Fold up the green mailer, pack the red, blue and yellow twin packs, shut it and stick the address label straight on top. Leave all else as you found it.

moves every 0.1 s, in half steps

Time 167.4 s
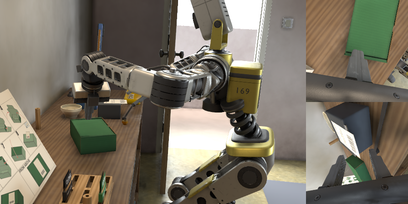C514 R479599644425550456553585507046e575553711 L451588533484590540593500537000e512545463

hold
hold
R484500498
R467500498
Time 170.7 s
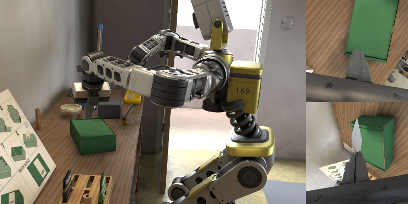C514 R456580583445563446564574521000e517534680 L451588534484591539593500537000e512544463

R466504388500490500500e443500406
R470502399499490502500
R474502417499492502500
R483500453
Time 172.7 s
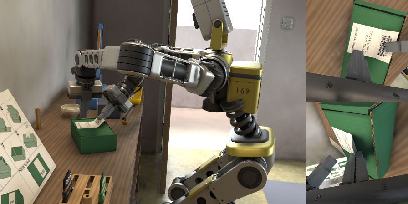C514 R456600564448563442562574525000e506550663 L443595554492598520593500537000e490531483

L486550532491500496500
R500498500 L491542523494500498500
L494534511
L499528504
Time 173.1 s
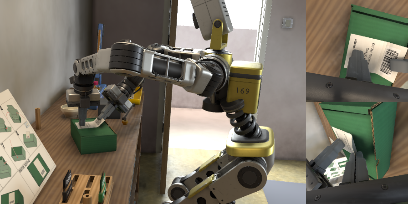C514 R456600564448563442562574525000e506549663 L441603558493598516593500537000e483532491

L500518500500500500500
L500518500
hold
hold
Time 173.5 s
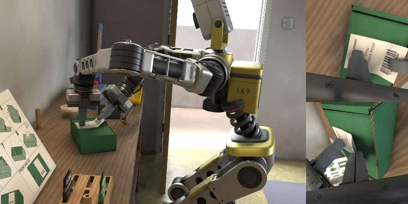C514 R456600564448563442562575525000e506550663 L441603558493598516593501537000e483532491

R504496501500500500518
R509490504e502484504
R517482515e507478515
R522478524
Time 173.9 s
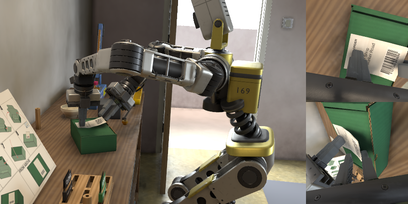C514 R459597566447562442562575525018e507547665 L441603558493599516593501537000e483532491

R527476527
R523476532501500498500 L500514500
R504474555502498491500 L500502500
R482474579502496484500 L506488502
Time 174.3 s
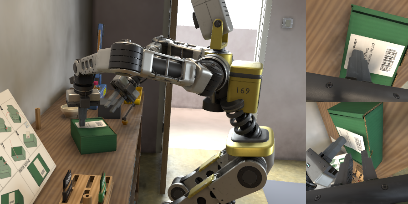C514 R463592574449564442563573526018e511542673 L441603558493599516593500537000e483531491

R468480591503496480500 L531486513
R464488590504498478500 L553492522e508484496
R465498581502498477500 L541514515
R473504567501496478500 L515528506
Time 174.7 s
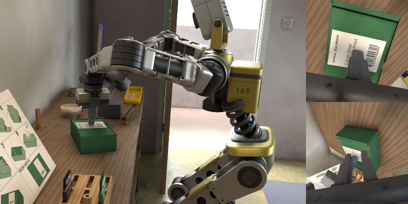C514 R455589593461572443574562528018e518536682 L449603561493598516593501537000e484530491

R484506538502496487500 L502522501
R496504512501498496500 L500512500
R500504500 L500500500
L506486502
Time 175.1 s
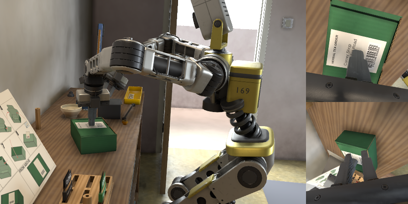C514 R453590598466575443577557529018e519539683 L449603561493599516593500537000e484530491

L531484513
L553492522
L541514515
L515526506
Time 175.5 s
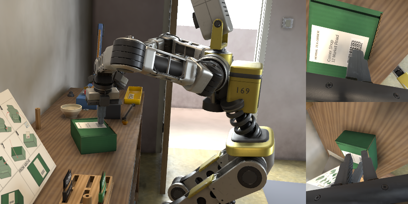C514 R453590598466575443577557529018e518539683 L457604565493598516593500537000e485529491

L502522501
hold
hold
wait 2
R498500499500500500540 L500492500501500498540
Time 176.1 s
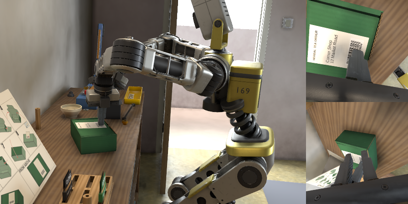C514 R454590597466575443577557529018e518539683 L457604565493598516593501537000e484529491

R497500500500500500540 L501468498501500498540e511482496
R500498500500500500527 L509434492500500500540
L521416481500500500520
R500500500 L548426458
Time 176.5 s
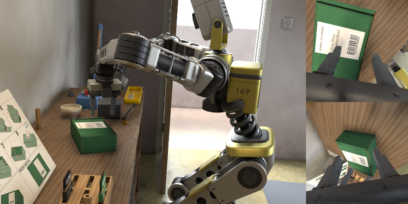C514 R453590597466575443577557529060e518539683 L458594564493598516593500537060e488525487

L573448437
L589460426
L590466425
L579472434
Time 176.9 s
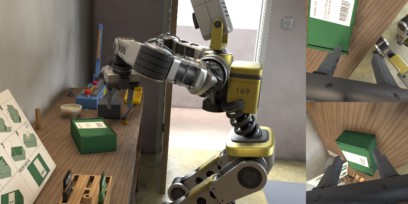C514 R453590597466575443577557529060e518539683 L477582548493598517593500537060e504532471

L561478448
L534488470
L513496489
hold
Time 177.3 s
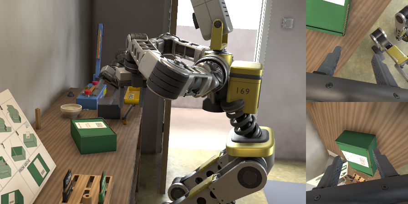C514 R453590597466575443577557529060e518539683 L485579541493598517593500537060e511538465

hold
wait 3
R501498498
hold
hold
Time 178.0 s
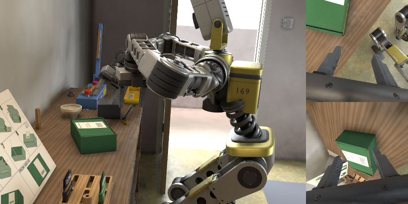C514 R453590597466575443577557529060e518539683 L485579541494598516593500537060e511538465

hold
hold
hold
hold
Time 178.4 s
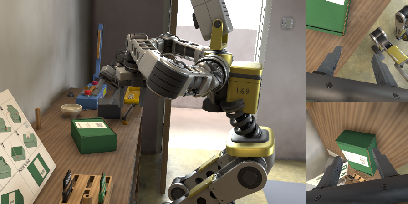C514 R454590597466575443577557529060e518539683 L485579541494598516593500537060e511538465

hold
hold
hold
hold
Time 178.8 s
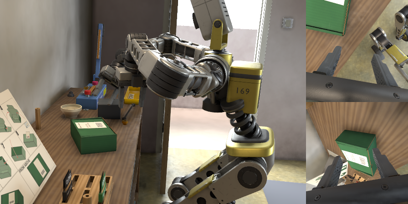C514 R454590597466575443577557529060e518539683 L485579541494598516593500537060e511538465

done
